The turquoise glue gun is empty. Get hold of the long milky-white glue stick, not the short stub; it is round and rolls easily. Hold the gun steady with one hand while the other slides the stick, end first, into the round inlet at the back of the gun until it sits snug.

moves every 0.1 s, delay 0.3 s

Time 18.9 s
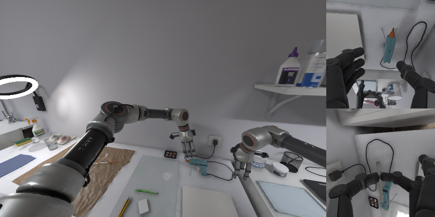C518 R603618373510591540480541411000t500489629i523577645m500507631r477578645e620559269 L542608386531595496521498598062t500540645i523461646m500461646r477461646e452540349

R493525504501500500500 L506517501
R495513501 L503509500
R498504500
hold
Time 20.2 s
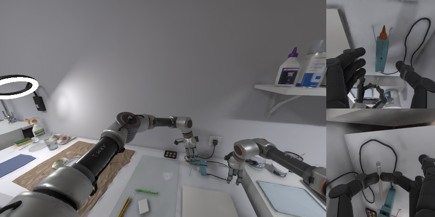C518 R600633378510591540479541411000t500489629i523577645m500507631r477578645e612568275 L549624390531595496522497598055t500537645i523465646m500465646r477465646e462552350

R490501502 L503509499t500495500i500505500m500505500r500505500
R491501502 Lt500495500i500505500m500505500r500505500
R492501502 Lt500495500i500505500m500505500r500505500
R492501501 Lt500495500i500505500m500505500r500505500
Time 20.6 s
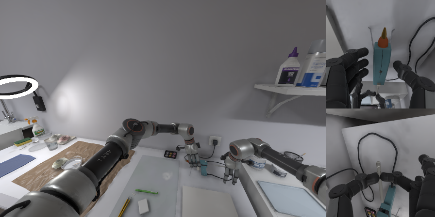C518 R595634379510591540479541411000t500489629i523577645m500507631r477578645e610568277 L552633389531595496522497598045t500532645i523470647m500470647r477470647e465558349

R493500501 Lt500495500i500505500m500505500r500505500
R494500502 Lt500495500i500505500m500505500r500505500
R495500502 Lt500495500i500505500m500505500r500505500
R496500501 Lt500495500i500505500m500505500r500505500
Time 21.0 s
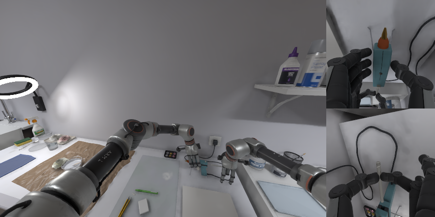C518 R592635380510591540479541411000t500489629i523577645m500507631r477578645e608568278 L552633389531595496522497598033t500527645i523476647m500476647r477476647e465558349

R496500501 Lt500501500i500502500m500505500r500505500
R497500501 Lt500494498i500503499m500502499r500503499
R498500500 Lt500483494i500508497m500507497r500507497
Lt500473488i500513495m500512495r500511495
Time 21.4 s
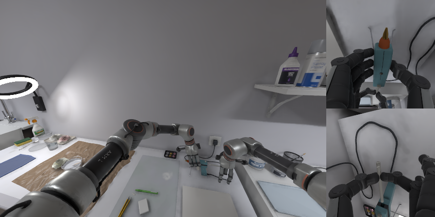C518 R590635381510591540479541411000t500489629i523577645m500507631r477578645e607568279 L552633389531595496522497598025t500523645i523480647m500480647r477480647e465557349

Lt500472487i500514495m500514495r500514495
Li500514495m500515495r500515495
hold
hold
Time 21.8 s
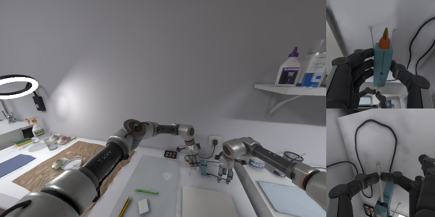C518 R589635381510591540479541411000t500489629i523577645m500507631r477578645e607568279 L552633390531595496522497598022t500521644i523481646m500481646r477481646e465557349

R499500501
R498499501
R497499501
R497500501
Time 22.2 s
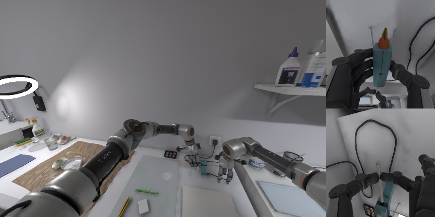C518 R589635381510591540479541411000t500489629i523577645m500507631r477578645e606568279 L552633390531595496522497598022t500521644i523481646m500481646r477481646e465557349

hold
hold
hold
R499499500
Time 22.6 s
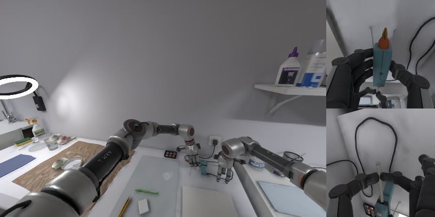C518 R588635381510591540479541411000t500489629i523577645m500507631r477578645e606568279 L552633390531595496522497598022t500521644i523481646m500481646r477481646e465557349

hold
R498500501
hold
R499501501
R499501500
R498501500
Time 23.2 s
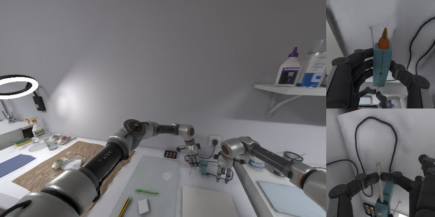C518 R587634381510591540479541411000t500489629i523577645m500507631r477578645e605568280 L552633390531595496522497598022t500521644i523481646m500481646r477481646e465557349

hold
R497500501
R496499501
hold
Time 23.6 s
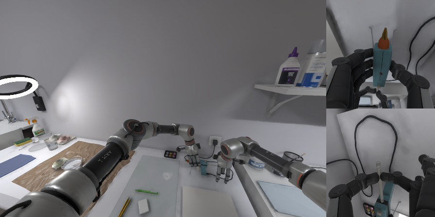C518 R587635382510591540479541411000t500489629i523577645m500507631r477578645e605568280 L552633390531595496522497598022t500521644i523481646m500481646r477481646e465557349

hold
hold
R497500501
R493500501
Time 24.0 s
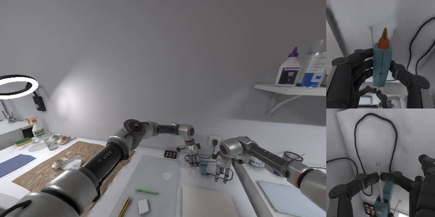C518 R586635382510591540479541411000t500489629i523577645m500507631r477578645e604568280 L552633390531595496522497598022t500521644i523481646m500481646r477481646e465557349

R490500502
R489500503
R488500503
R488500502
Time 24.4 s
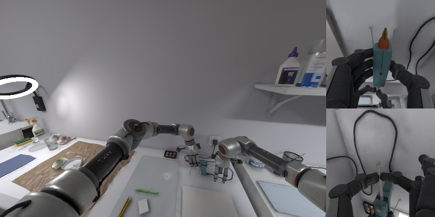C518 R583635382510591540479541411000t500489629i523577645m500507631r477578645e603568281 L552633390531595496522497598022t500521644i523481646m500481646r477481646e465557349

R489500502
R490500503
R489500503
R489500502
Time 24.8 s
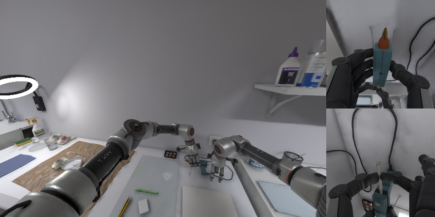C518 R579635383510591540479541411000t500489629i523577645m500507631r477578645e600568283 L552633390530595496522497598022t500521644i523481646m500481646r477481646e465557349

R490500502
R491500501
R492500501
hold
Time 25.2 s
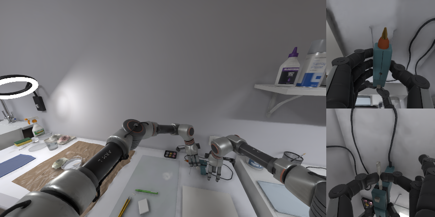C518 R576635384510591540479541411000t500489629i523577645m500507631r477578645e597568284 L551633390530595497522497598022t500521644i523481646m500481646r477481646e465557349

hold
hold
R499500499t500515490m500475478
R503500498
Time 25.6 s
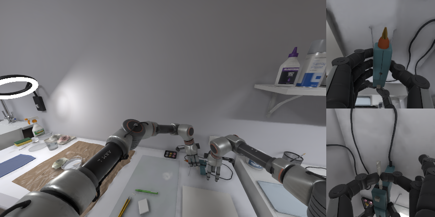C518 R575635384510591540479541411000t500489629i523577645m500506631r477578645e597568284 L551633390530595496522497598022t500521644i523481646m500481646r477481646e465557349

R505499498 Lt500475489m500516494r500516494
R506499499
hold
R502500500
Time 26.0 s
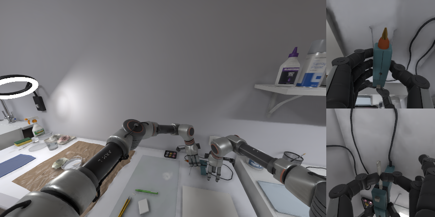C518 R576635384510591540479541411000t500489629i523577645m500506631r477578645e598568283 L552633389531595496522497597022t500521644i523481646m500481646r477481647e465557349

hold
hold
hold
R501500499t500508495m500485490 Lt500487495i500507498m500508497r500508497
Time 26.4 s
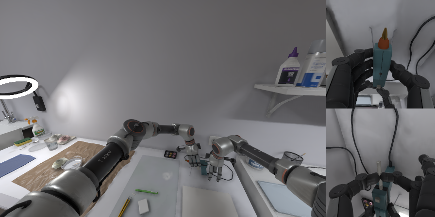C518 R577635384510591540479541411000t500489629i523577645m500507631r477578645e598568283 L552633389531595496522497598022t500521644i523481646m500481646r477481647e465558349

R501499499t500500499m500499500 L498499500t500499500i500501500m500501500r500501500
Rt500499500m500501500 Lt500501500i500499500m500499500r500499500
R501499499t500498500m500502500 L499499501t500501500i500498500m500498500r500498500
R501498499t500498500m500502500 L499498501t500501500i500498500m500498500r500498500
R500496499t500496500i500503499m500505500r500503499 L499496500t500502500i500497500m500497500r500497500
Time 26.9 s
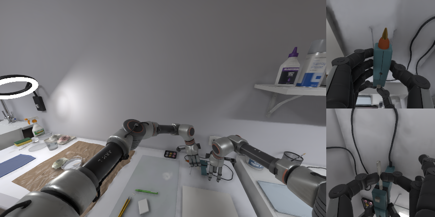C518 R577634384510591540479541411001t500488629i523577645m500507632r477578645e599568283 L552633389531595496522497598025t500523645i523480646m500480647r477480647e465557349

R499490496t500491500i500513493m500510499r500514492 L496488500t500509500i500491500m500491500r500491500
R498481491t500487501i500514492m500514499r500514492 L493479501t500515500i500486500m500486500r500486500
R498472485t500483500i500516490m500517499r500514492 L489469499t500518500i500482500m500482500r500482500
R499466480t500484502i500513491m500516500r500513491 L484463497t500518500i500482500m500482500r500482500e481473501
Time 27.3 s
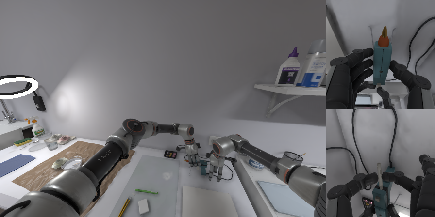C518 R577632383510591540479541411010t500485629i523581644m500512631r477582644e600567282 L551630390531595496522497598032t500526645i523476647m500476647r477476647e464556349

R502464473t500490501i500510492r500510492 L477462491e472468500
R506465468i500506495r500507494 L471465484
R507469469i500504497m500502500 L470470482
R507474472t500499500 L473476482499500500500
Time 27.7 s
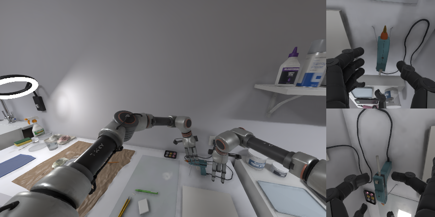C518 R577618374510591540479541411044t500468630i523599632m500530631r477599633e610557277 L544615388531595497522496598071t500545645i523456647m500456647r477456647e454544350

R506480476t500500499 L477482485
R505485481 L482486488
R503491490 L490492493
hold
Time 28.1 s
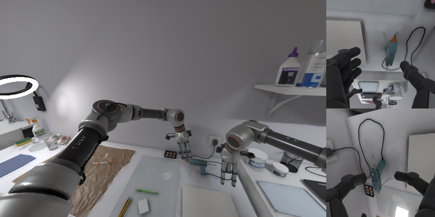C518 R580606361510591540479542412048t500466630i523603629m500532631r477602630e620550269 L532604381531595497521496598076t500548645i523454647m500454647r477454647e439535349

R501501501499500500500
R500501501
hold
hold
